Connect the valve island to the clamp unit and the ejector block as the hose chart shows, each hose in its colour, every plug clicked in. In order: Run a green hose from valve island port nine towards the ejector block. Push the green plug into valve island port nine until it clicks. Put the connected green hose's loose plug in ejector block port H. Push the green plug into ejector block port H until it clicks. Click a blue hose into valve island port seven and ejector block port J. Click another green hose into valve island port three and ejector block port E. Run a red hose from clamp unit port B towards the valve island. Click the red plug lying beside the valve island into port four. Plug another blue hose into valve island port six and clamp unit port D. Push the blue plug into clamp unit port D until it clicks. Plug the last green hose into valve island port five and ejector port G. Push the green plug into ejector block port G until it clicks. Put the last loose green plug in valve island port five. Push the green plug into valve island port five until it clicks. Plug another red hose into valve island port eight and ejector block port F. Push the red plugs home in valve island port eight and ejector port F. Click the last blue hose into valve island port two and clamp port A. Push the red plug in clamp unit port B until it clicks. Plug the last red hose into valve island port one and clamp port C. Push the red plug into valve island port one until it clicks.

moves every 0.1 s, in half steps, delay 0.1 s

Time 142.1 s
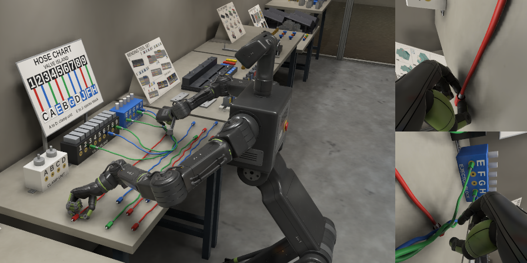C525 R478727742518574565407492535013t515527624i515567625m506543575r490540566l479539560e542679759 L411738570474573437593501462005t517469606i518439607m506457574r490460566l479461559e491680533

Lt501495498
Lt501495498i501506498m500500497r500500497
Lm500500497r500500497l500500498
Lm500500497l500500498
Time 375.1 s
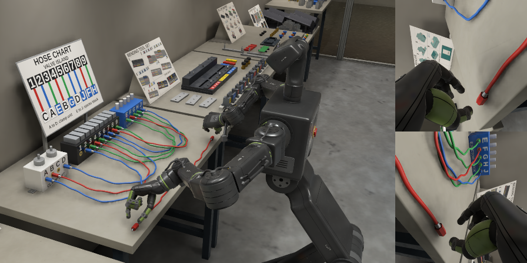C525 R530727732512574566404492526014t515527625i516567625m506544575r490540566l479539559e585677758 L462727562470574440593508464014t515474624i515433625m506457574r490460566l479461560e525666514

R503510501i500499500 L504508500t500499500
R503522501500502500500t500502500i499500500 L507520502t501495499i501504499m500500499r500500499l500500499
R503532501t500506499i500496499m500500499r500500499l500500499 L508530503t501500500i500499500m500499500r501500500l501500500
R502536499500502500500t500501500i500499500m500500499r499500500l500499500 L506532504500498500500t501494499i501505499m500500499r500500499l500500499
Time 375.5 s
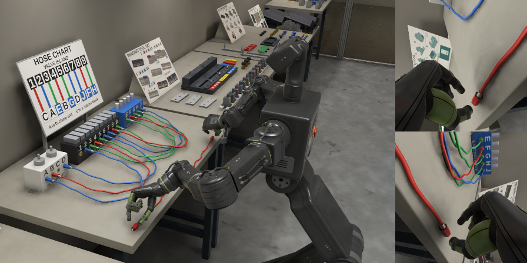C525 R530731732513574566404492527011t515529624i515566625m506544574r490540566l479539559e585679758 L463731562470574440593508464010t515471624i516435625m506457574r490460566l479461559e524667515

R502532499m501500500r499500500 L503528503t501490497i501510497m500500497r500500497l500500497
R502522499m500500501r500500501l500500501 L501520502t501485496i502516496l501500497
R503510501r501500500 L502510499t499504501i499495501m500500502r500500501l500500501
Lt500508502i498493502m500500502r500500502l500500502
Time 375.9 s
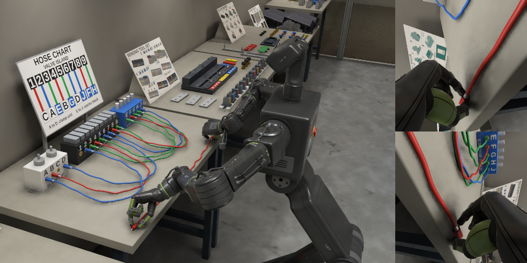C525 R530736731513574566404492528010t512530624i516566625m506544574r490540566l478539560e584681757 L463736562471574440593508464001t514465622i516440624m506457571r490460564l479461557e522669516

Rt503498500i499500500 Lt501510503i498492502m500500502
Rt504504500i500496500 L502502499t502502502i500501501m500500501r500500501l500500501
Rt503504500 Lt503499501i501504500
Rt503503501i500495500 Lt503497501i501506500
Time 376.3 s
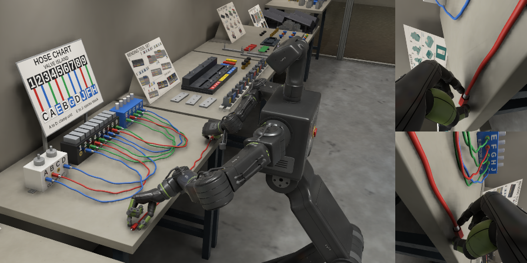C525 R530736731513574566404492528007t512531624i516563625m506544575r490540566l478539560e584681757 L463736562471574440593508464006t512468624i515436626m506457574r490460566l478461559e522669516

Rt503504501i500495500 Lt503496501i500506500
Rt503504500i500495500 Li500505500
Rt504505500i501495500 Lt503495500i500507500
Rt504504499i501496499 Lt504496499i501505499
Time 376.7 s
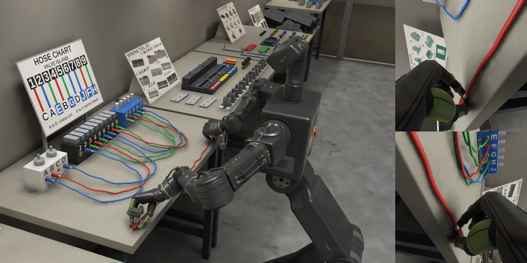C525 R530736731513574566404492528003t511533625i516559626m506544575r490540566l478539560e584681757 L463735562471574440593508465002t512466625i515440626m506457574r490460566l478461560e522669516

Rt504510497i501491497m500500498r500500498l500500498 Lt504489496i502511496m500500498r500500498l501500498
Rt505516495i503485494m500500497r500500497l501500497 Lt505483494i503517493m500500497r500500497
Rt505518494i503483493 L502502499500500500500t504481493i503518492l501500497
Ri503482493m500500497r500500497l501501497 Lt504482494m500500497r500500497l501500497
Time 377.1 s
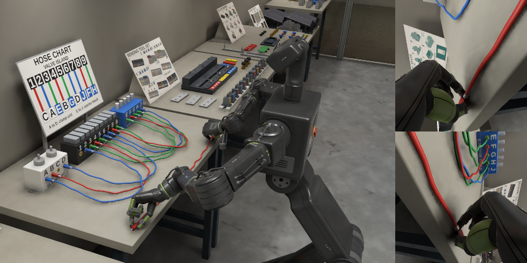C525 R530736732513574566404492528001t512535624i516558625m506544572r491540564l479539557e584681757 L463736562470574440593508464000t512464624i516441626m506457572r490460564l479461557e522669516

Rt504517494m500500497r500500497 Li503518493m500500497r500500497
Rm500500497l500500498 Lm500500497r500500497l500500498
Rm500500497r500500497l500500498 Lm500500497r500500497l500500498
hold
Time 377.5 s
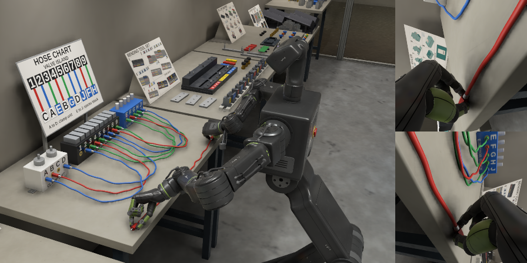C525 R530736732513574566404492528001t512535624i516558625m506544568r491540560l479540554e584681757 L463736562470574440593508464000t512464624i516441626m507456568r490460560l479461554e522669516

R503500501t505519493i504481492m500500497r500500497l500501498 L502500499t505481493i504520492m500500497r500499497l500499498
R503488501t505521492i504479491m500500497r499501498l500501498 L502488499t505479492i504522491m500500497l500499498
R501470497m500500497l500501498 L502472499m500500497
R496448489500496500500t504517494i500482492m500500497r500501499 L503450501498506501500t504482493i501519492m500500497r500499498l500499499
R491432476503492501500t504510497i497488495r500501499l500501499e479472501 L501434502498512501500t505488497i498512496m500499498l500499499
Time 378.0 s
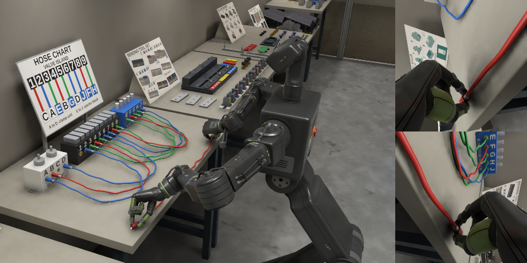C525 R530732731513574566404492528000t511537623i521558626m506544565r490541558l478541552e584679758 L463732562470574440593508464000t512464624i520442626m507456565r490459557l479460552e524667515

R481428456504482500500t505508498i497490496m500501498l500501499e458470490 L499426503497520503500t505491498i497510497r499499499
R470434437506474500500t506509498i500490497r500501499e439474480 L497428503495526504500m500499499r499498499l500499499
R463438424506470500500i501491497r500501499 L496432506493532505500
R462440422508470499500t504511497 L496436506493534505500t504487496i502513495
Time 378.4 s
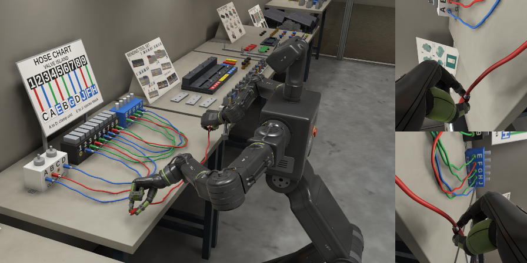C525 R524718721503572570401491513002t513534624i516558625m506545563r490542556l478542551e573674754 L462717563460572443586508449002t513465625i516441626m507455563r490458556l478458551e534665509

R460440423508470499500e429472465 L495438504493534505500t503484495i502515494
R460440423506470500500e431456460 L496440506495532504500t503482493i503517493
R462440422506468500500e437434458 L496442506495532504500t503480493i503518493e524500491
R463440424506468500500e445426457 L494444507495534504500t503478492i504520492e538504488
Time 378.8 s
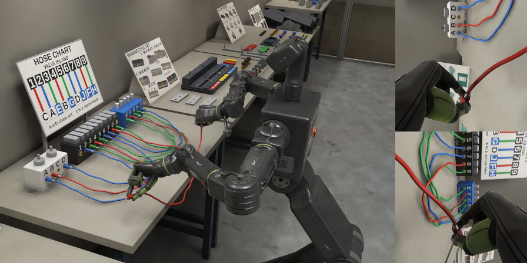C525 R515705704487568572401492490002t514534624i516558625m506545563r490542556l478542551e558664745 L460705565445568452571508430001t514465624i516442626m507455562r490457556l478458551e543664506

R463440426506470500500t501512496i502489496r499501500e455436455 L493446509495534504500t503478491i504522491
R462442427506470500500 L490450512495534504500
R455450427506466500500t501511497i502490497 L487460518494534502500i501522490
R446458426504464499500t502512497i502489497 L483464523497534503500
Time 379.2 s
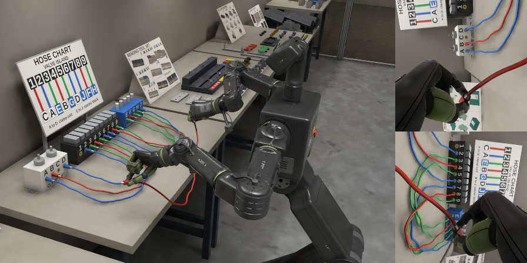C525 R505693687470564571406494467002t513534624i516558625m506545563r490543556l478542551e549653736 L457694567433565465551506414000t511463624i519442626m507455562r490457556l478458551e548666504

R436476432501464497500t502514496i502487496 L480476531496534501500
R425492439499464496500t503516495i502485494e484496480 L473486536497534499500t507479492
R419512450497466497500t503518494i502482493e487510488 L468500544499532496500
R415528457496468495500t504520493i503481492e487520488 L462512553499532496500
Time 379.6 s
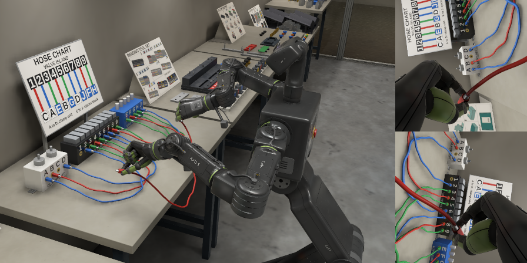C525 R490689672455564562418497443002t512535624i516558626m506545563r490543556l478542551e545652731 L451690575426565482527504404001t511464624i516442626m507455562r490457556l478458551e542664506

R416538464493468494500t504522492i504479491 L460528562498534494500t506485495i503515494
R414542466493468494500 L455538568499534492500t505490498i501510497
R416544470493470494500 L453540569499532492500i501510497
R415546468493470494500 L453542569499532492500t504489497
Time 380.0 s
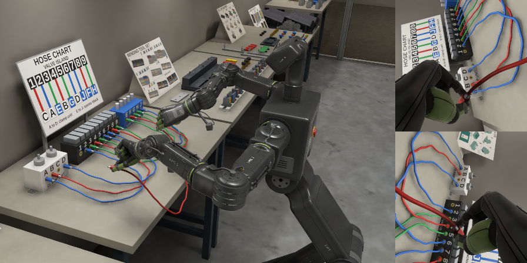C525 R471697663446569548432498426001t512535624i516558625m506545563r490543556l478542551e542658728 L442697589427569499504503400002t513465624i516441626m507455562r490457556l478458551e526663513

R415544468493470494500 L455542568499532492500
R415544468493470494500 L454542571499532492500
R415546468493470494500e472518449 L454542571499532492500t502488496i502512496
R418546469493472494500e472510442 L455542568499530492500
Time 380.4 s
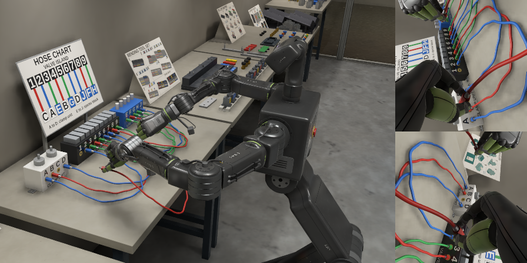C525 R452707655441574533450498414001t511535624i516558625m506545563r490543556l478542551e536663719 L431707604434574515480502402001t514465625i516441626m507455562r490457556l478458551e510665527

R427546476494476496500e472522438 L462542557500524494500t501486496i502514495
R441544486495482498500e479530444 L469540542500516496500t502484495i503516494
R464540496497490499500 L479532523499508498500t502482494i503518493
R482530505 L489524511500504500500t502488496i502512496
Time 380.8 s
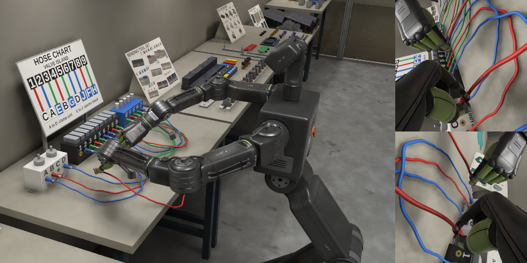C525 R436716649439577521463496407001t511535624i516558625m506545563r490543556l478542551e532667708 L423717615441577525465504406001t513465625i516442626m507455562r490457556l478458551e501670540

R496518506t506519494i503482493 L499512503t502489497i501510497
Rt505512496i502489496 L503502501
R504500500t505510497i501491497 Li502511496
hold
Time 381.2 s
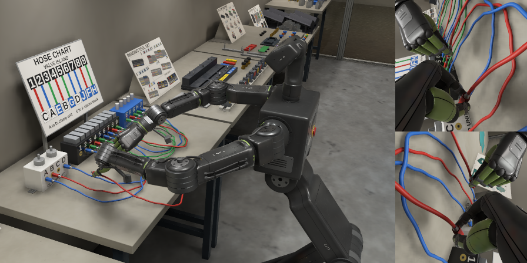C525 R435719650439576521464496407001t512535624i517558626m506545563r490543556l478542551e532669707 L422720616441577526464504407001t513465625i516441626m507455562r490457556l478458551e500672541

hold
Rt503511497
hold
hold
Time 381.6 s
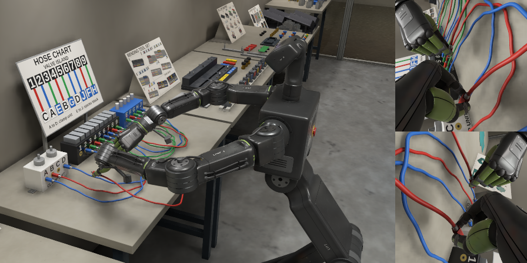C525 R435720650439577521464496407002t513534624i516558626m506545563r490543556l478542551e532669707 L422720616441577526464504407001t513465625i516442626m507455562r490457556l478458551e500672541

R505496502
hold
hold
hold
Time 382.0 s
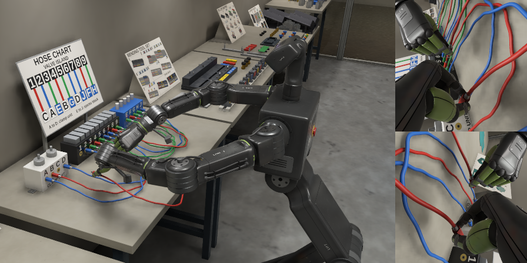C525 R435720650439577521464496407002t513534624i516558626m506545563r490543556l478542551e532669707 L422720616441577526464504407001t513465625i516442626m507455562r490457556l478458551e500672541

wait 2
B503500500
B512500500
L501498502 B524500500
B535500500
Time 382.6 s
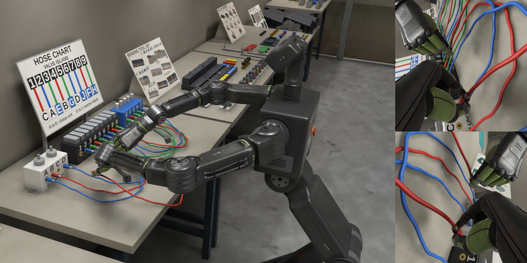C525 R433719650439576521464496407002t513534624i516558626m506545563r490543556l478542551e527669709 L420719616441576526464504407001t513465625i516442626m507455562r490457556l478458551e496672543

B543500500
R497502503 B547500500
R503498501500498500500 B546500500
B541500500
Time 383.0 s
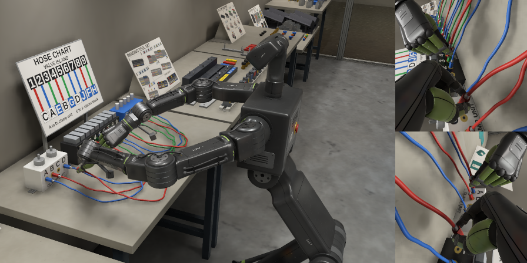C525 R414720658439577520464496407002t513534624i516558626m506545563r490543556l478542551e509669716 L401720624441577526464504407001t513465625i516442626m507455562r490457556l478458551e478672550

B533500500
B520500500
hold
hold
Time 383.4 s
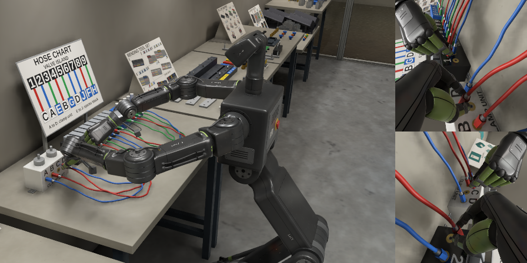C525 R403720662439577520465496406002t513534624i516558626m506545563r490543556l478542551e500668720 L390720628442577526464504407001t513465625i516442626m507455562r490457556l478458551e469672552

hold
Lt501488496i501510497
R497504503t502511497
hold
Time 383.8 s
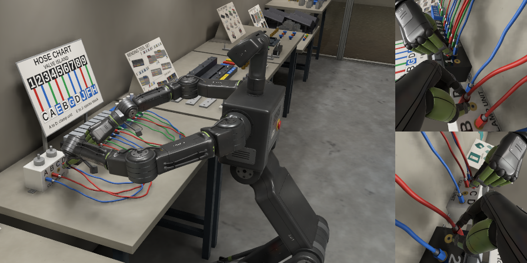C525 R404719661439576520465496407002t513534624i516558626m506545563r490543556l478542551e501669719 L391719627441576526464504407001t512465625i516441626m507455562r490457556l478458551e469672553

hold
hold
hold
hold
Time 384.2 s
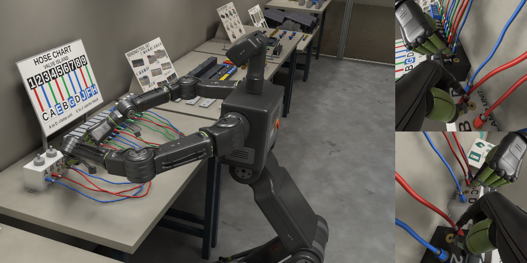C525 R404720661439577520465496407002t512534624i516558626m506545563r490543556l478542551e501669719 L390720628441577526464504407001t511464624i516441626m507455562r490457556l478458551e469672552

Lt503490497i502512496
hold
hold
hold
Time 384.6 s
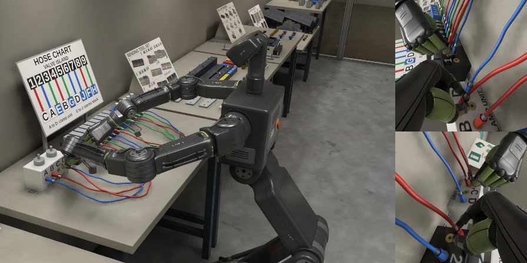C525 R404720662439577520465496407002t512534624i516558626m506545563r490543556l478542551e501669719 L390720628441577526464504407001t512465624i516441626m507455562r490457556l478458551e469672553

hold
hold
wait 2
R503502501500504500500 L503502501499496498500
R503510501499506498500 L503508503499492496500
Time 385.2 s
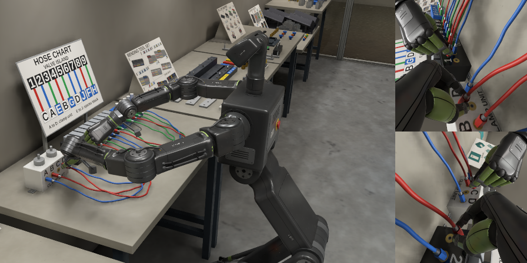C525 R404720662439576521464496407002t512534624i516558626m506545563r490543556l478542551e501669719 L390720627441577525465504406001t512465624i516441626m507455562r490457556l478458551e469672553

R501520502499510496500 L501514504498488494500
R499524503499512498500 L500518504498486494500
R499522503499508498500e501528487 L500520504497488497500
R501518502e503530490 L500520504497492499500
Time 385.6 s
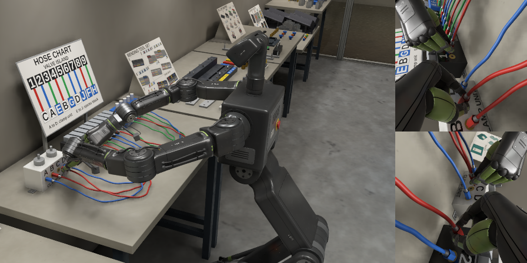C525 R403725662442578524458497409002t512534624i516558626m506545563r490543556l478542551e500672716 L390725628442580519474504404001t512465624i516441626m507455562r490457556l478458551e469672553

R498510505500502500500 L497510503
R495500504 L495502504
R493496505 L493496505
R493496505 L491496505
